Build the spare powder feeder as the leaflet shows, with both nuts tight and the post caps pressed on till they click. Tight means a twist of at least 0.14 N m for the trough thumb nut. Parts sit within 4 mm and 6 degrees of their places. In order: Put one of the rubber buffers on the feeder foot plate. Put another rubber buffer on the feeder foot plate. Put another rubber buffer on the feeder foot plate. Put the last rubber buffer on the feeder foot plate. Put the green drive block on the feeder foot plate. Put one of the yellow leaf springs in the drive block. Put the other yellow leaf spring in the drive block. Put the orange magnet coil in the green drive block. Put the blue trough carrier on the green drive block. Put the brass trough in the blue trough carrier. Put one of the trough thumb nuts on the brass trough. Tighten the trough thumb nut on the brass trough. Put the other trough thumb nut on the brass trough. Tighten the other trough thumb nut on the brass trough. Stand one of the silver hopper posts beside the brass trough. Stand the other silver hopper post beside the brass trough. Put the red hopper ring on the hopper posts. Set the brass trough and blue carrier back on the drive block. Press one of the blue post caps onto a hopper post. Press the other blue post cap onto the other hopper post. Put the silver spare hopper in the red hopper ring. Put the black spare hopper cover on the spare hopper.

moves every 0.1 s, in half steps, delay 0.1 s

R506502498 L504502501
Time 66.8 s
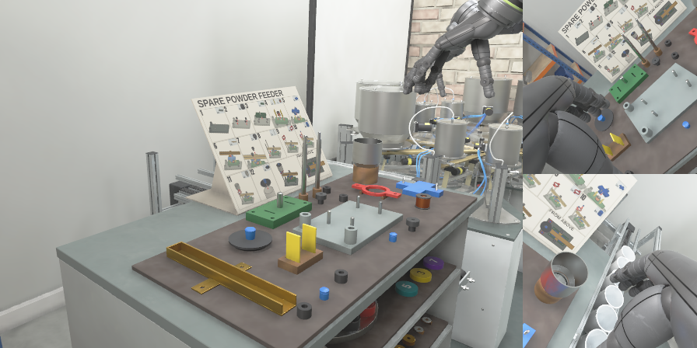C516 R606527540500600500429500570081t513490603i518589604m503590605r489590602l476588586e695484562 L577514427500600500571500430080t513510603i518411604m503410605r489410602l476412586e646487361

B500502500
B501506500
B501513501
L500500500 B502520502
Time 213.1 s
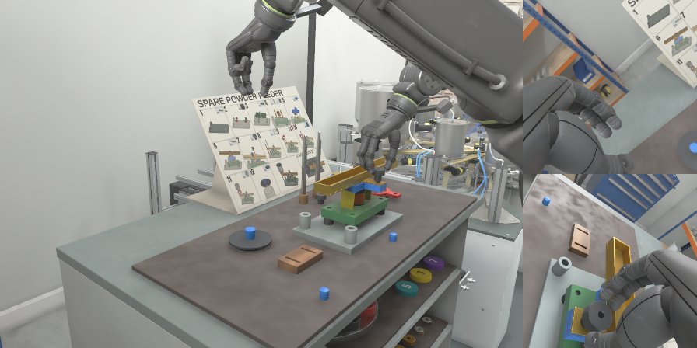C516 R561557470497600498417496444031t513517604i519561606m505560605r492534554l482533549e652502502 L498515438500600500575500434024t513479605i520442605m505442605r492466556l482467550e508473346

R496498493496366501500r500500501
R498498492494364502500r500500501l500500501e392522502
R499500490496368501500e381504493
R499502490496374501500e377466479
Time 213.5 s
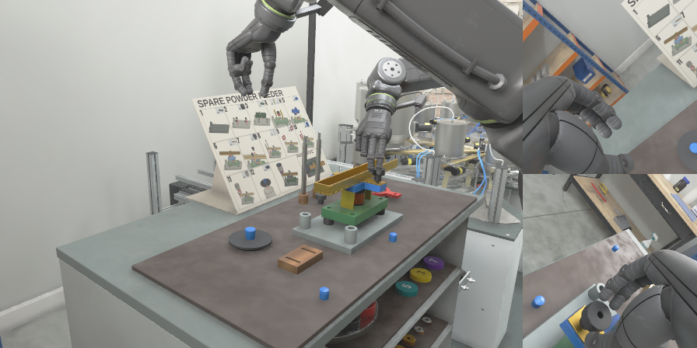C516 R560557469498600495477494403031t513517604i519561606m505560605r492534555l482533550e636507503 L498515438500600500575500434024t513479605i520442605m505442605r492466556l482467550e508473346

R500504492498398501500e389432468
R501502496499434498500e423434470
hold
hold
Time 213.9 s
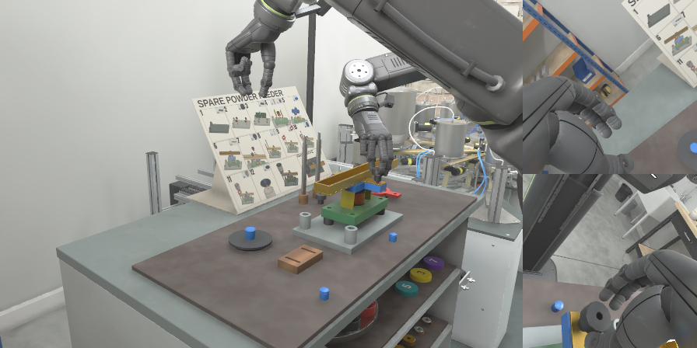C516 R560558468501600493522493403031t513517604i519561606m505560605r492534555l482533550e623498499 L498515438500600500575500434024t513479605i520442605m505442605r492466556l482467550e508473346

R504498501502498499500
R502498501
Rt500502500i500497499m500499500
R502502501t500505500i500494499m500496500
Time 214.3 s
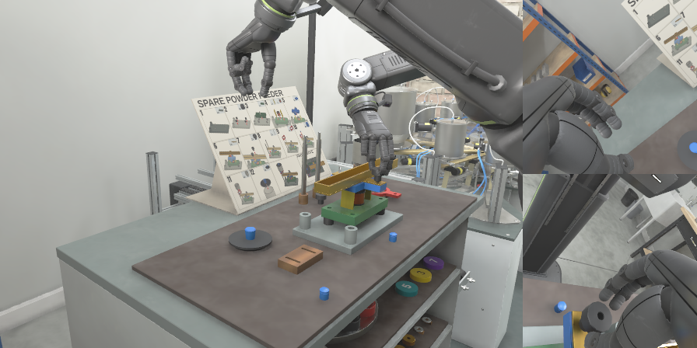C516 R560558469501600494523494403031t513517604i519561605m505560605r492534555l482533550e622497498 L498515438500600500575500434024t513479605i520442605m505442605r492466556l482467550e508473346

R505504503i500495500
R506506505t500504500i500496500m500496500
R505504503500504500500t500499500i500501500m500496500
R502502501500538500500m500496500e531498508
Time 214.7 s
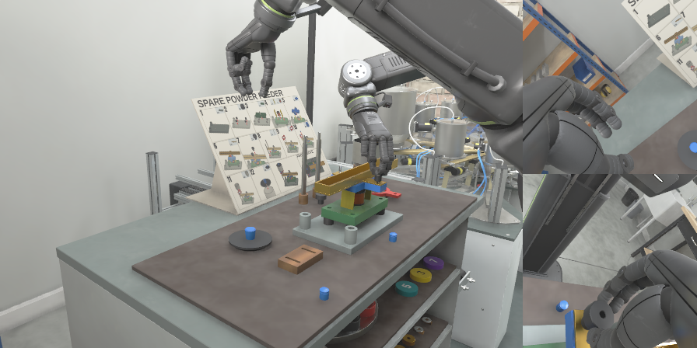C516 R560558469501600494523494403023t512521604i520557605m505556605r492534555l482533550e623497499 L498515438500600500575500434024t513479605i520442605m505442605r492466556l482467550e508473346

R502502501500580500500t501504499i500497499m500500499
R502500501500614500500t502516496i499491498m500495498r500500498l500500498e604518522
R504498501500630500500t503526491i499486496m500490495l501500498
R504498501501636502500t503527490i498485496m500487495r500500498
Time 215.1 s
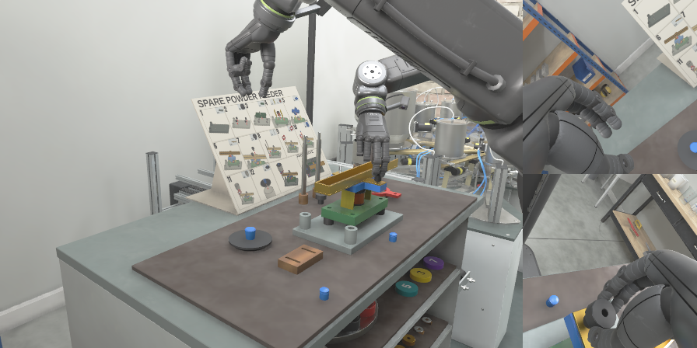C516 R560559470499600495472495404019t512524604i520556605m505555604r492534554l482533549e636499501 L498515438500600500575500434024t513479605i520442605m505442605r492466556l482467550e508473346

R504498499501636502500t504526490i498484495r500500498l501500498e603486497
R503496497499626502500m499487495r500500498e583482492
R503496495499616504500r500500498l500500498
R503498495499606504500r500500498l500500498e534468488
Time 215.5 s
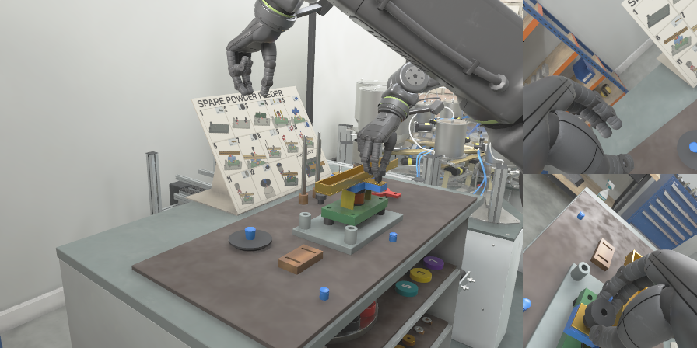C516 R561559470497600498415496447018t512524604i521556605m505554604r492534552l483533547e650496500 L498515438500600500575500434024t513479605i520442605m505442605r492466556l482467550e508473346

R504498493499602502500e520494496
R502498493499602502500t504526489m500489495r500500498l500501498e504530507
R500498494499610502500
R499496496501620504500t505527489r500501498
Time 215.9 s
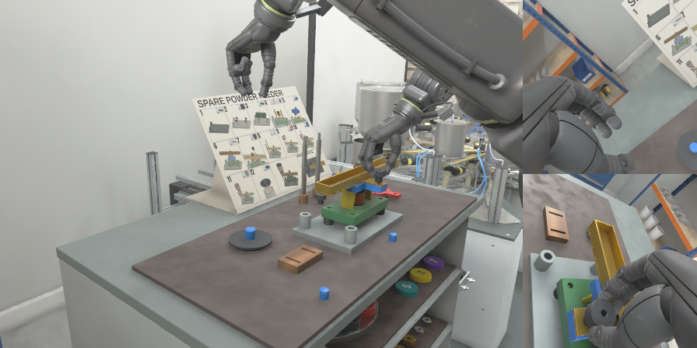C516 R562559470496600500400496502018t512524604i521556605m505553604r492534549l482534544e652496500 L498515438500600500575500434024t513479605i520442605m505442605r492466556l482467550e508473346

R497494497502604506500
R497494497504568505500
hold
Rr500501499l500501499
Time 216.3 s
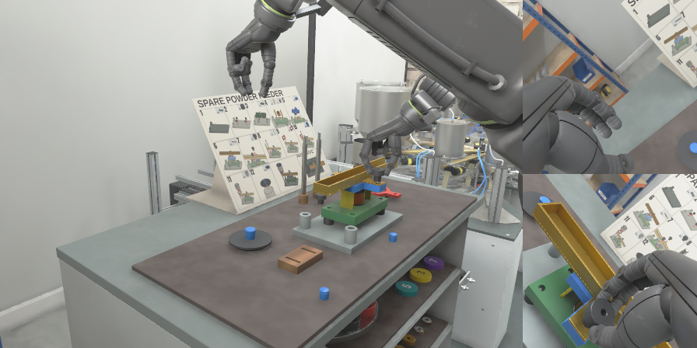C516 R561559469494600503411494546018t512524604i521556605m506553604r492535548l482534544e644497501 L498515438500600500575500434024t513479605i520442605m505442605r492466556l482467550e508473346

Rt504518494i498489497m499493498
hold
Rm499493497
Rt502511497i499493498m500496498
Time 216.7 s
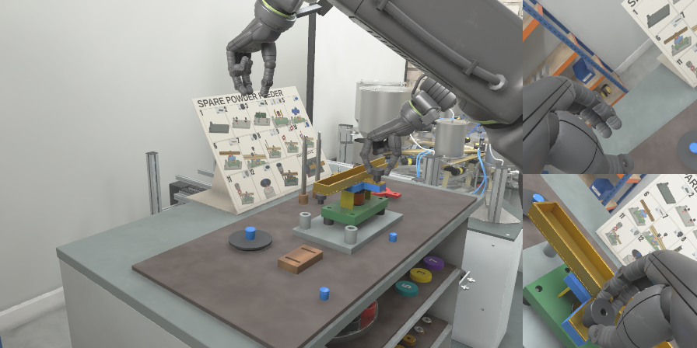C516 R561559470495600503412494546019t513524604i521556605m505554605r492536547l482535543e644497501 L498515438500600500575500434024t513479605i520442605m505442605r492466556l482467550e508473346

Rt500501500i500499500m501500500
R501496498t499499500i500501500m501501500
R501494498t499499500i500502500m500502500
R501492498500480500500t500499500i500502500m500502500
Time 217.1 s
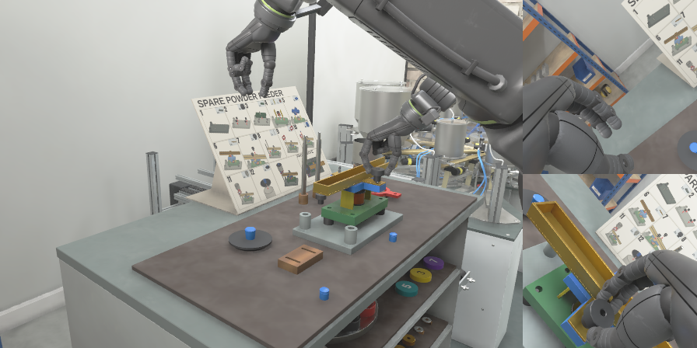C516 R561558469495600503412494546022t513521604i521558606m505555605r492536547l482535543e643496501 L498515438500600500575500434024t513479605i520442605m505442605r492466556l482467550e508473346

R502490499499440498500t500498500i500502500m500503500
R502492499499404498500t500495500i500503500m500504500r500499502l500500501e568504497
R502492501498386501500t500496500m500504500r500499503l500498505
R499492502499382502500t500498500i499501500l500499504
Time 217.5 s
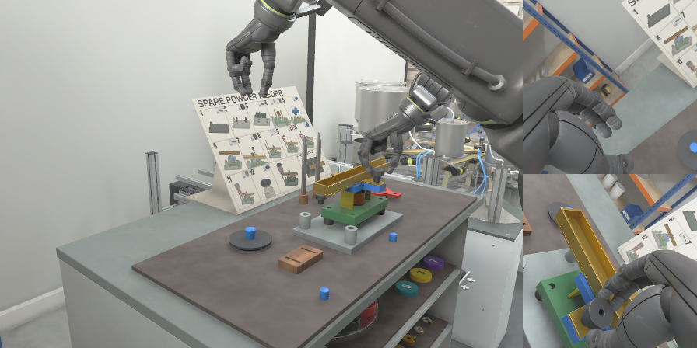C516 R561558469497600501400497506030t512518604i521562606m505560605r492535549l482534544e652497501 L498515438500600500575500434024t513479605i520442605m505442605r492466556l482467550e508473346

R495494504497382505500r500498503l500499502e510532505
R494494502497382505500r500499505l500500501
R494496500495378506500l500500501
R497496497497370503500
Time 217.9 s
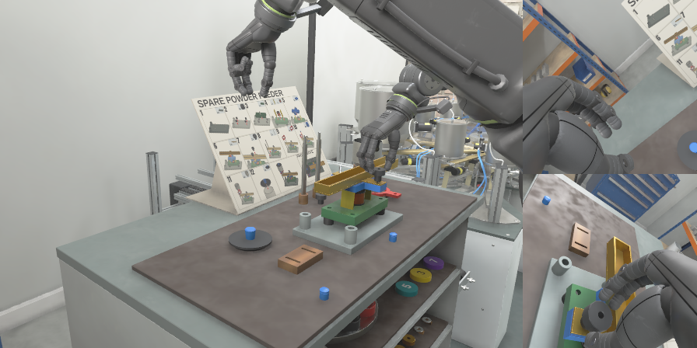C516 R561557470497600498417496444031t512517604i520561606m505561605r492533554l482533547e652502502 L498515438500600500575500434024t513479605i520442605m505442605r492466556l482467550e508473346

R496496495497366503500l500500501e407532508
R498496492496364501500l501500502e388518501
R498498492496368501500e381502493
R497502490496374499500e375472480
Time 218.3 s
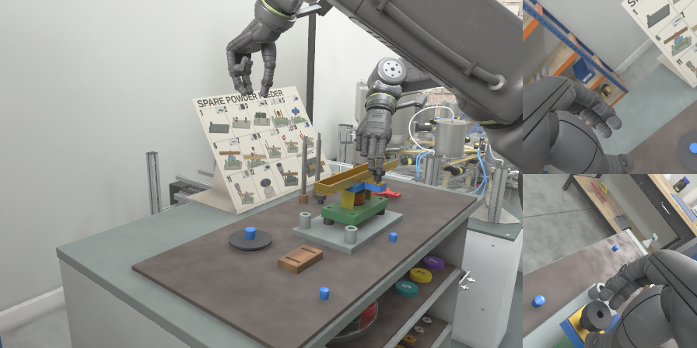C516 R560557470498600495477495403031t512517604i520561606m505561605r492534555l482533549e636506503 L498515438500600500575500434024t513479605i520442605m505442605r492466556l482467550e508473346

R498504494498398499500e389434468
R501502496499434498500
R502498499
hold
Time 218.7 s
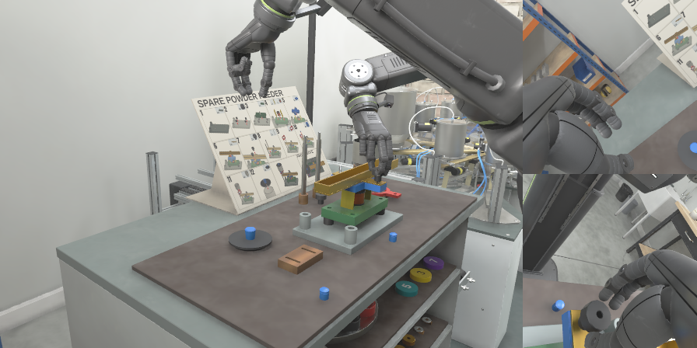C516 R560558469501600493521493403031t512517604i520561606m505561605r492534555l482533550e624499499 L498515438500600500575500434024t513479605i520442605m505442605r492466556l482467550e508473346

hold
hold
hold
hold
R502502499t500505500i500494500m500495500
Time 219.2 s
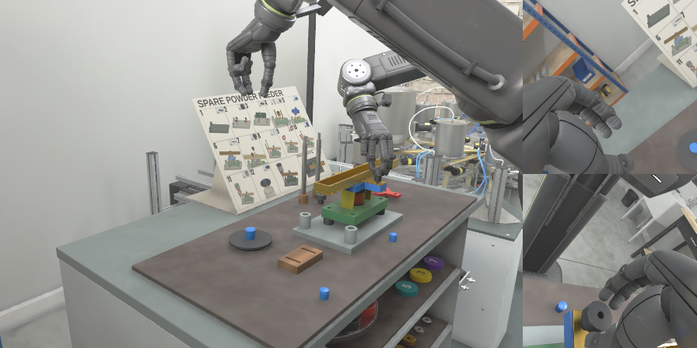C516 R560558469502600494523494403031t512517604i520561606m505561605r492534555l482533550e622498499 L498515438500600500575500434024t513479605i520442605m505442605r492466556l482467550e508473346

R504506501
Rt500505500i500494500m500495500
R504504501501508502500t500499500i500498500m500495500e504496501
R502502501501542502500t501510498i499493498m500496499e535492506
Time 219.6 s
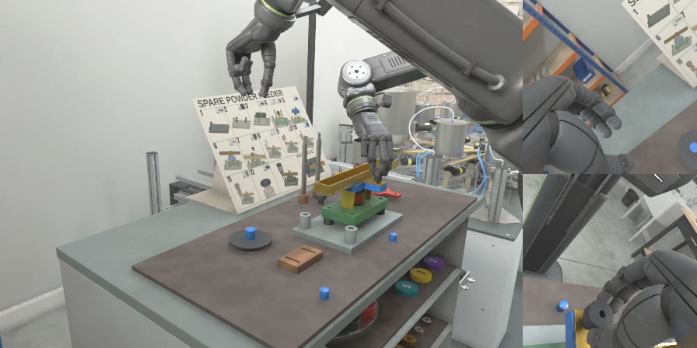C516 R560558469502600494523494403023t512521605i520557606m505555605r492534555l482533550e623498499 L498515438500600500575500434024t513479605i520442605m505442605r492466556l482467550e508473346

R502502501500584500500t503521493i498488496m500492496r500500498l500500498
R504502501500616500500t504529488i498484494m499488494e609522523
R504500501500630500500r500500497
R506500500501636502500t504527489i498483494m499488495l500500498
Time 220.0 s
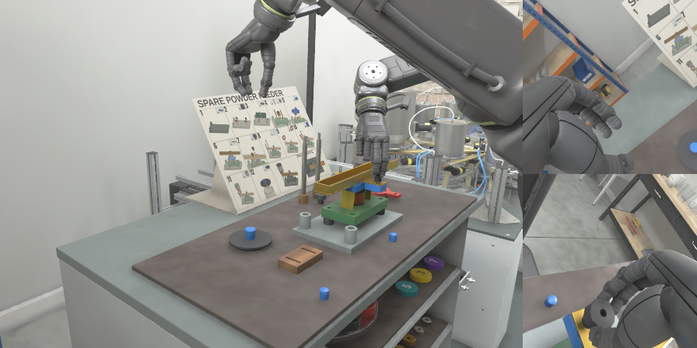C516 R560559469499600495479495402018t512524604i520556605m505554604r492534553l482533548e631497500 L498515438500600500575500434024t513479605i520442605m505442605r492466556l482467550e508473346

R504498501499636502500r500500498e601484496
R504498499499628502500i497482494r500500498l501500498e581478491
R503498497499616502500e555472488
R505498494499608502500t505526489r500500498l500501498e535484492
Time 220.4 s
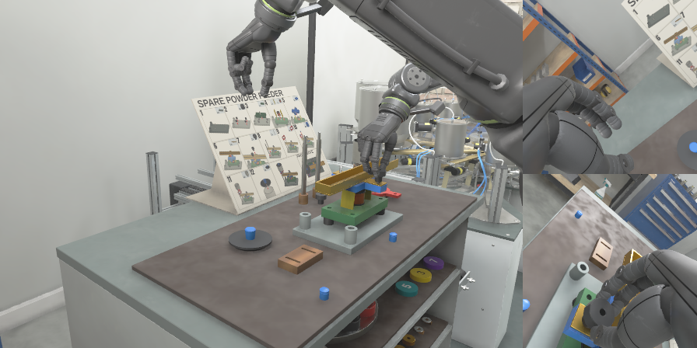C516 R561559470497600498418496442017t511524604i521556605m504553604r492534551l483533546e649497501 L498515438500600500575500434024t513479605i520442605m505442605r492466556l482467550e508473346

R504498493499606502500e516512499
R502498493499608502500t506527489r500500498l500500498
R501498496501616504500
R499498496502622506500m500490496r499501499l500501499
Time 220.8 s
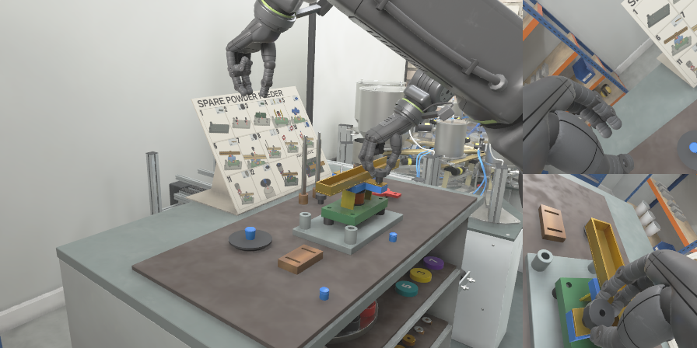C516 R562559470496600500400496506017t511524604i521555605m504553604r492534549l482534543e652497500 L498515438500600500575500434024t513479605i520442605m505442605r492466556l482467550e508473346

R497496497502596506500
hold
Rt506526490r500501499
Rt506523491i496483494m501493496
